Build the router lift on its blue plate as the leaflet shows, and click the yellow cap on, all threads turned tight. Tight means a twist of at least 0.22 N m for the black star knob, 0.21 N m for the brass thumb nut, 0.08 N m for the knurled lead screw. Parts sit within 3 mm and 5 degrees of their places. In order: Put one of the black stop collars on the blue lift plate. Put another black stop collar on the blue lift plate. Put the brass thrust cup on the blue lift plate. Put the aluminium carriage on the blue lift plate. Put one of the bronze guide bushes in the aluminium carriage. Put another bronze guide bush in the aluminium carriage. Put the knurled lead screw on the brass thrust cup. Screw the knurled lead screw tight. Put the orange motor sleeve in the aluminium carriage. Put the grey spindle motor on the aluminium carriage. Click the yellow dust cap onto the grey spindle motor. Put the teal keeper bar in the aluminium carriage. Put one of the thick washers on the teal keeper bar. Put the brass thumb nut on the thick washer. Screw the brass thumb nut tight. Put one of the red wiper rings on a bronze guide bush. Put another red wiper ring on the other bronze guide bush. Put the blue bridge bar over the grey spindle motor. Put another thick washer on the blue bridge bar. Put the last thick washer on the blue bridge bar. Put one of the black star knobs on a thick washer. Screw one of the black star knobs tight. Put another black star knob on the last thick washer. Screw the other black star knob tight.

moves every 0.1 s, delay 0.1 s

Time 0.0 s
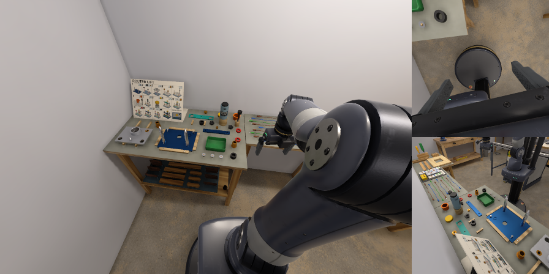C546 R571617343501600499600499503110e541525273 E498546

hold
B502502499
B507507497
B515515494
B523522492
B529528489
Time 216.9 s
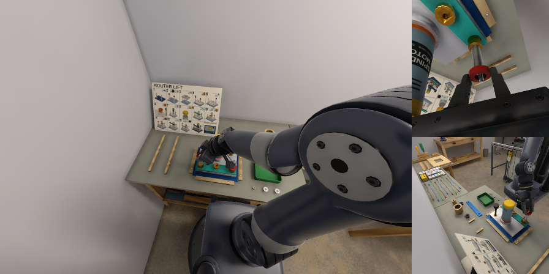C552 R493641335452585523455500411037e538524273 E509552

R500535500
R501529500
R501518500
R501507500
hold
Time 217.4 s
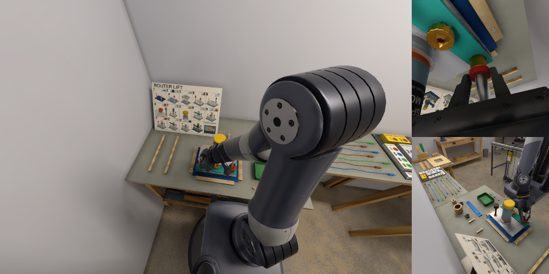C552 R493653335452585523455500411037e533527287 E509552

R501500500
hold
hold
R501500500500500500513
hold
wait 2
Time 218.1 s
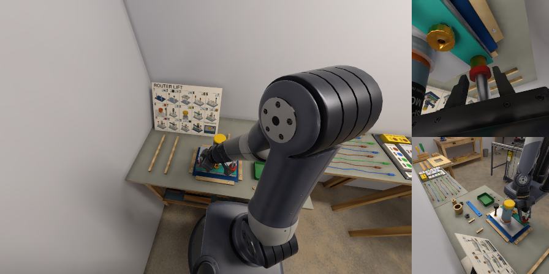C552 R493653335452585524455500410050e533528287 E509552

hold
hold
R508487496
R515473492
R519463489499499499500
R522458490498497497503
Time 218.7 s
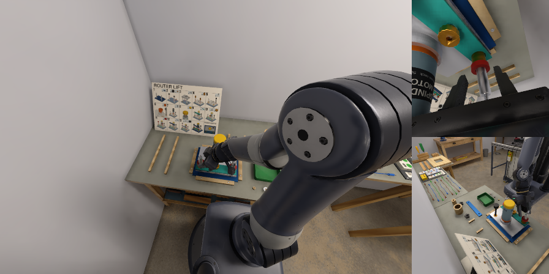C552 R498643332453585523456499410050e539524273 E509552

R529454492497496493500
R537453494496495490500
R545458500495494489500
R551466506495493488500
R555478513495492487500
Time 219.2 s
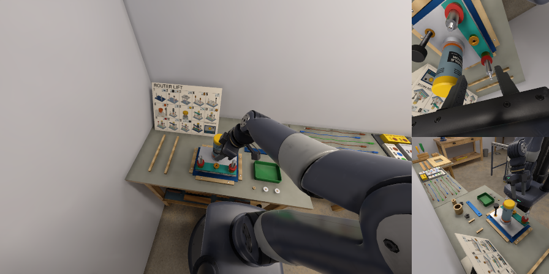C552 R520621331467594513465500406053e543523251 E509552

R558490519495492487500
R558503524495492487500
R557514526496492487500
R554523528497492488500
R549528528498493489500
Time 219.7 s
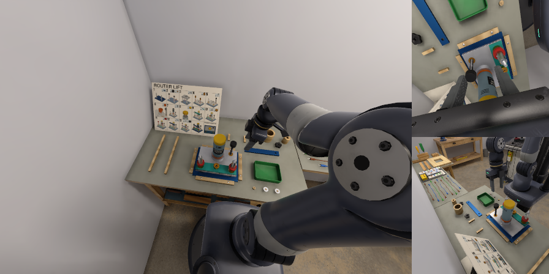C552 R551623343489599501479499402053e545523270 E509552

R545534528499494490500
R543539528499495492500
R538543527500497495500
R533547525
R528551522
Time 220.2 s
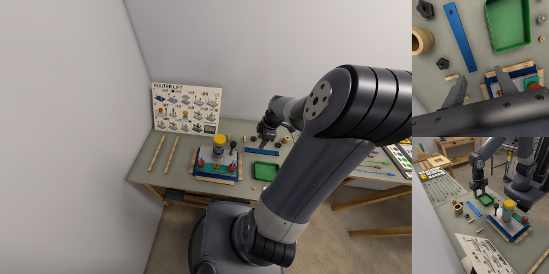C552 R573644358500600499485499401053e554531296 E509552

R522553518500500500500
R514547512
R507536506
R502520502
R500507500
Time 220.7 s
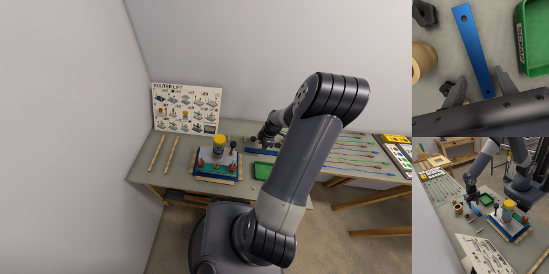C552 R580665363500600499485499401053e561542312 E509552

hold
hold
hold
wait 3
R499510498
R499519498500501500500
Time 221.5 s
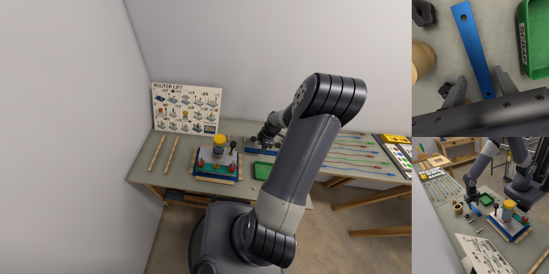C552 R580668363500600499485499401053e562543314 E509552

R500519499
R500513499
R500507499
hold
hold
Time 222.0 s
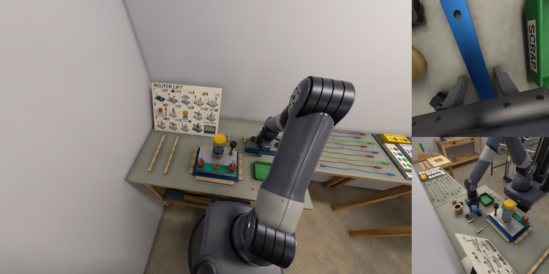C552 R580674363500600499484499401053e563547317 E509552

R500499499500500500460
R500499499500500500460
R500500499500500500460
R500500500500500500460
R500499500500500500465
R500499499
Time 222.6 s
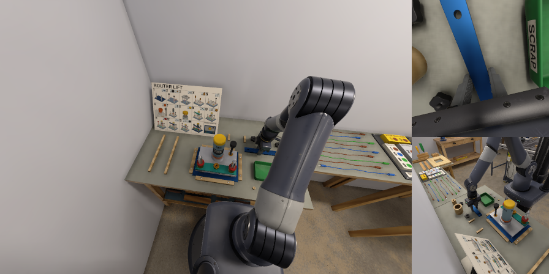C552 R580674363500600499484499401030e563547318 E509552

hold
hold
hold
R500482499
R498464498
R492449496
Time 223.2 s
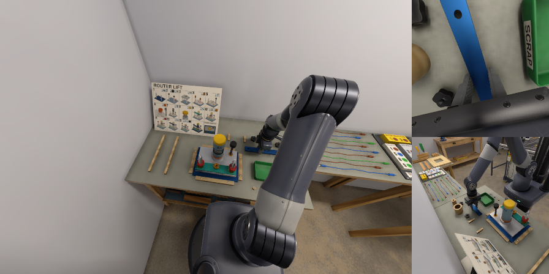C552 R580669363500600499484499401029e562545316 E509552

R486444493
R480442490
R474445488
R468448485
R464452483
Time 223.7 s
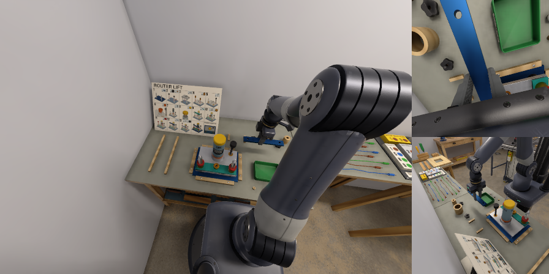C552 R567636357501600499484499401029e550529291 E509552

R460456481
R457459480
R453464479
R451469478
R449475477
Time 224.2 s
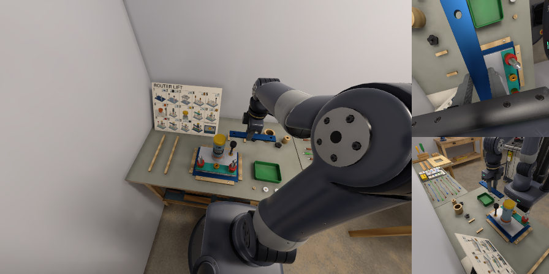C552 R543615347501600499484500401029e543523270 E509552

R447483476
R445495475
R446508476
R456527480
R467543485
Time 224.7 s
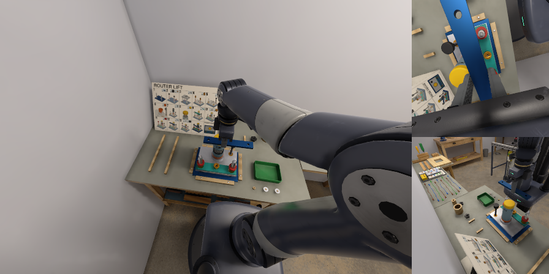C552 R517614335501600500484500401029e542523262 E509552

R481544492
R492536497
R499521499
hold
R501500499
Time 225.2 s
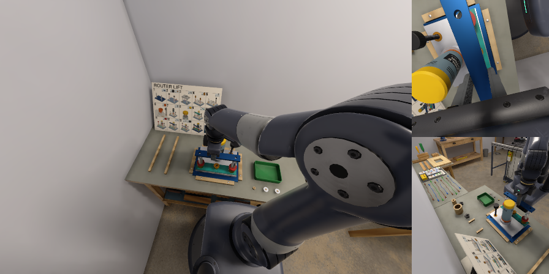C552 R510632332501600499484499401029e538523270 E509552

hold
R501500500
R501503500
R501507500499500499500
R501510500
R500512500500500500500
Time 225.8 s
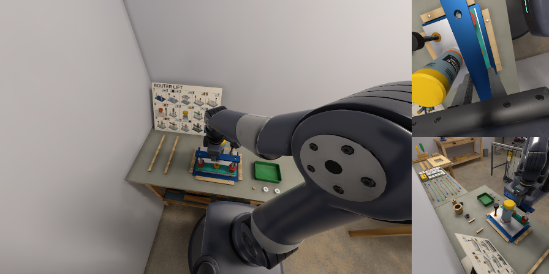C552 R510634332501600499484499401029e537524272 E509552

R501511500
R501509500
hold
hold
R501499499
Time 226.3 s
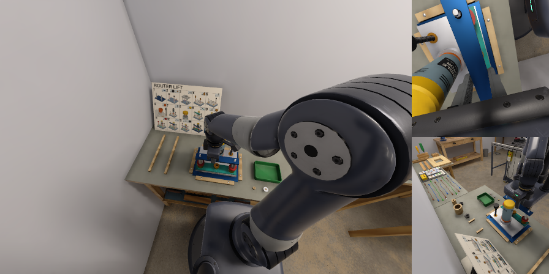C552 R510639332501600499484499401029e535524276 E509552

hold
hold
hold
R501499500
hold
hold
R501500500500500500513
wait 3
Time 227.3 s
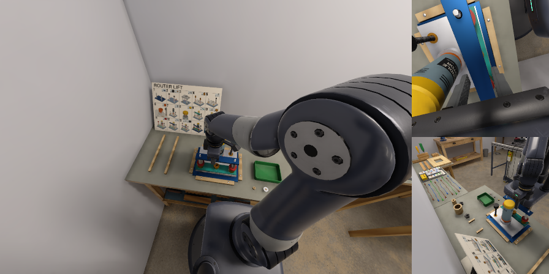C552 R510639332501600499484499401042e535524276 E509552

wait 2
R502481499500499500500
R506465498500496501500
R525465491501491502500
R544475485500487503500
R555493480500484503500
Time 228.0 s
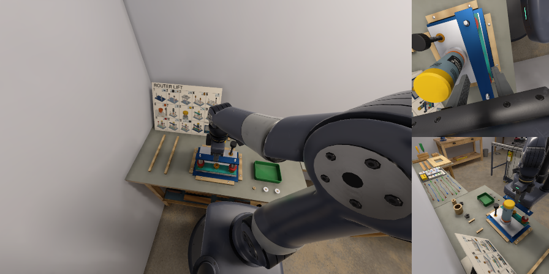C552 R518627330499600499494499400042e542523261 E509552

R559511479500482503500
R559522479499480503500
R557528479499479503500
R557531479499479503500
R555533479499480503500
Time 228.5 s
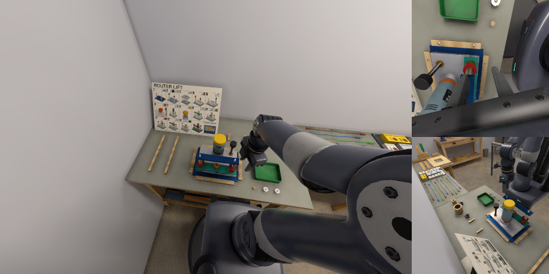C552 R545634320492600497526499403042e542523256 E509552

R555535480499480502500
R554537480498480502500
R553539480498481502500
R551539481498483502500
R542535484498486501500
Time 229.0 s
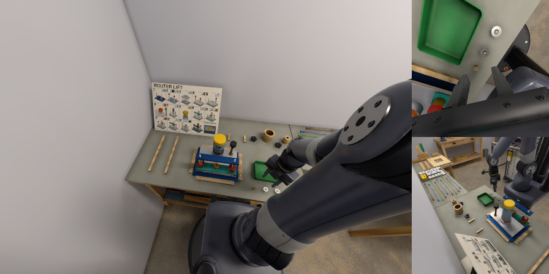C552 R577655308487599490562500421042e560527280 E509552

R530528488499490500500
R516517493
hold
hold
hold
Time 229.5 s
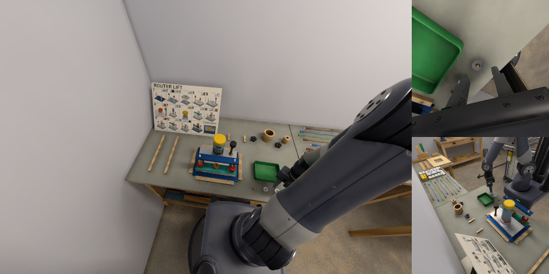C552 R587665303487598488570500429042e569531285 E509552

hold
hold
R500500500
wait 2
R500509502
R499517503
R499517502
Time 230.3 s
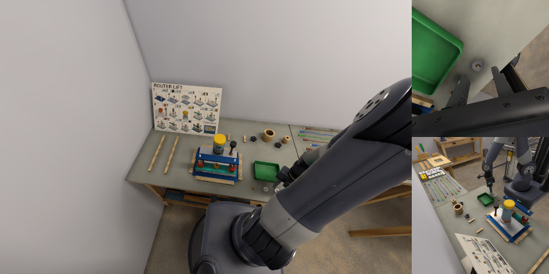C552 R587667304487598488570500429042e572533289 E509552

R500511500
R500505499
hold
R500500500
R500500500499499500460
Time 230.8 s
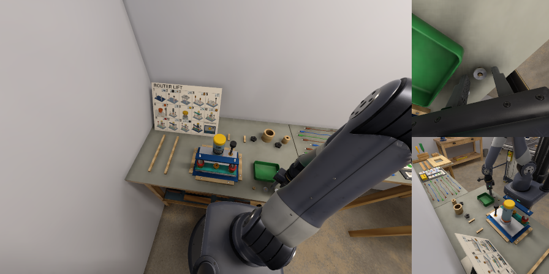C552 R587671304487598488570500429042e574535291 E509552

R500500500499499500460
R500500500500500500460
hold
hold
hold
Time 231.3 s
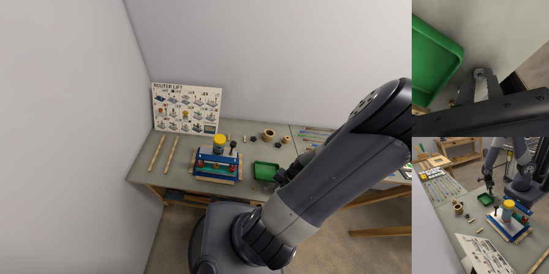C552 R587672304488598487571500429022e574535292 E509552

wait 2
R496485501
R489470504500499500500
R477462509500498500500
R467460514500498500500
R461461516500497500500
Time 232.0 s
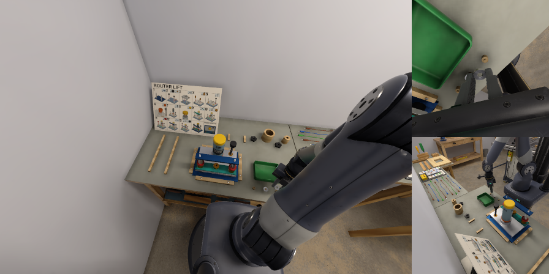C552 R580659307488598487572499431022e559527281 E509552

R458463517500496501500
R457464518500497501500
R456465519500497501500
R455467519500497501500
R455470520500497501500
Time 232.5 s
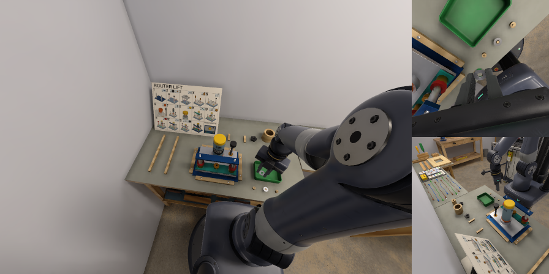C552 R557638317490599486576498435022e544523266 E509552

R454473520500497501500
R453478520500497501500
R463493516
R477507511500499501500
R490508506
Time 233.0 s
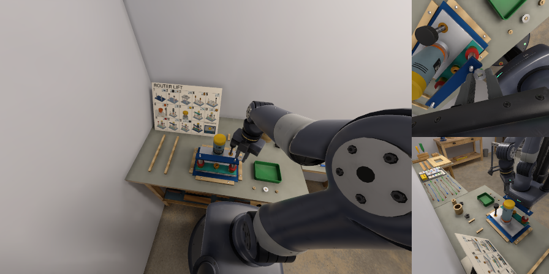C552 R535629327491599485579498439022e543523267 E509552

hold
R500500500
hold
R501501499
R501506500
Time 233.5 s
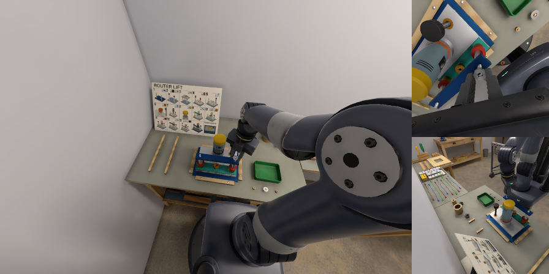C552 R533631328491599486579499439022e542523268 E509552

R501512500
R501514500
R501512500
R500507500501500499500
R500502499
